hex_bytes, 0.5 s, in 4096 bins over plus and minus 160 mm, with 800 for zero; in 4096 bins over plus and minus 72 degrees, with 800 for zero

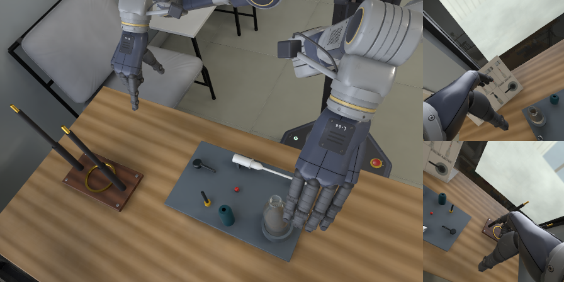R -265 572 543, 0 100 0, -47 0 -88, 72, tips 15 -12 123, 15 106 124, 6 44 74, -10 40 66, -21 39 59. L 52 494 223, -14 99 -4, 47 11 88, 96, tips 15 12 123, 21 -106 124, 4 -106 125, -13 -107 122, -28 -104 102. Base. Camera 842, -16 83 54, 98 19 0

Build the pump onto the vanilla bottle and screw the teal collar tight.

A0E7DE99B7FA8B480173E8038A48107FD74780D8008008008008008008008008007AA8CA9948668FA75F25F80178D8117FF8848128008A68008018A9801800873840800800800
